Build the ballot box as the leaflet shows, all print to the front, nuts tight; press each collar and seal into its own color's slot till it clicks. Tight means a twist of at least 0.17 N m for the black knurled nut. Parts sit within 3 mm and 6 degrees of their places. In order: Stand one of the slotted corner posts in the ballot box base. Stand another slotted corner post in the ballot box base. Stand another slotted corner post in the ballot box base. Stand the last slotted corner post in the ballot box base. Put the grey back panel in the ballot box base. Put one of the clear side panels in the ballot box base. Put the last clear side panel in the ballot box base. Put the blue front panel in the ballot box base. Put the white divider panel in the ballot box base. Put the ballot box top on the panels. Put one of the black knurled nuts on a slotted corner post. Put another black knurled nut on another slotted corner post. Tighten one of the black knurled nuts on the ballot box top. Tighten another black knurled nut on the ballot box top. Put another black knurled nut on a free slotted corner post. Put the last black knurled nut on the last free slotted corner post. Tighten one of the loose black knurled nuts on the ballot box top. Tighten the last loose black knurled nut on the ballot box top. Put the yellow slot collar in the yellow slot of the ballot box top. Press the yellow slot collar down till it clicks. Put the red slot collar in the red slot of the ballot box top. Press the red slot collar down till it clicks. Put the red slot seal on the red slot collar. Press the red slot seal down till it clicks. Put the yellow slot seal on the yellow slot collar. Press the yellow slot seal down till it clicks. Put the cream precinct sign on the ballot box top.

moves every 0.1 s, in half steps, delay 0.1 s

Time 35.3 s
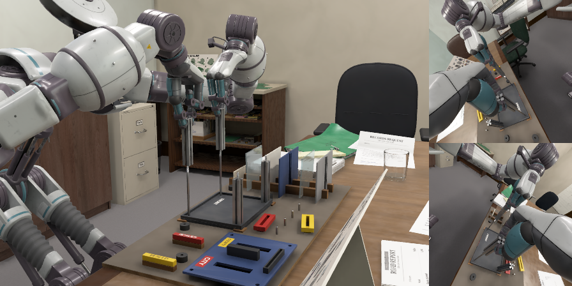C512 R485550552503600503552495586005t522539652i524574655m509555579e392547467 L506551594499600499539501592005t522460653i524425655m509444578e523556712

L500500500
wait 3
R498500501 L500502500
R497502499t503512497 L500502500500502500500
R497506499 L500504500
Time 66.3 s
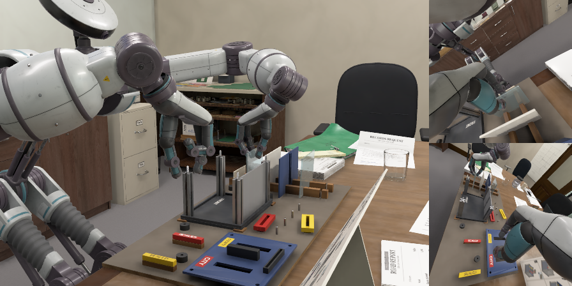C512 R488565494500600500581500559017t522532653i523584655m509554592e365549463 L532590625499600500590501456002t521456653i534434655m509432655e524521712

Lt501495498i499502499m500501498
Li499503499
L500492500t501495499
L500476500
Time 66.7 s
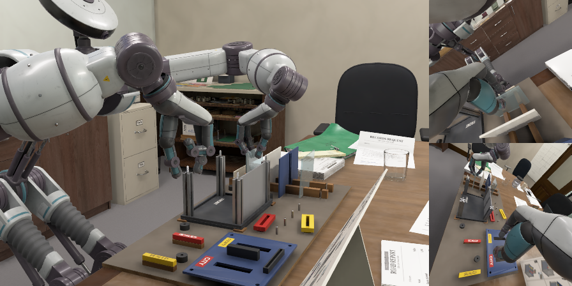C512 R488565494500600500581500559017t522532653i523584655m509554592e365549463 L532591625499600500590501456001t521454653i533434655m509432654e524521712

L500460500
L499448498500498500500t500496499i500503499
Re500498500 L499436498500490500500m500502500e492470506
L499424498500478500500e490466512
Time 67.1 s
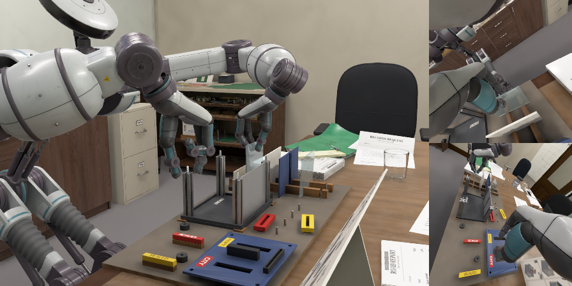C512 R488565494500600500581500559017t522532653i523584655m509554592e365549463 L532582625499600500590501457001t521454653i534434655m509432654e523517713

L492418484500466500500e490462507
L483424461501460502500e495466494
L475434436501460502500e501470475
L470448421501460502500e504474467
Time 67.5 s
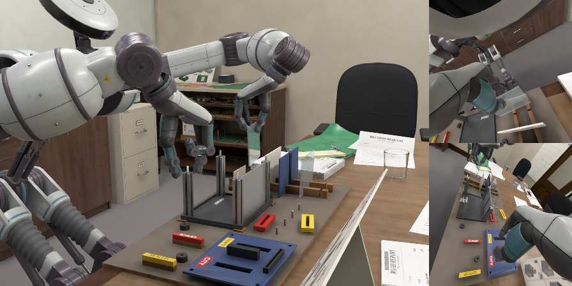C512 R488565494500600500581500559017t522532653i523584655m509554592e365549463 L530568622499600500597501475001t521454653i534434655m509432654e522511714

L467460414501458502500e505478464
L466466412498458501500e503476465
L464472413498458501500e502478468
L463472411498458501500e506492466
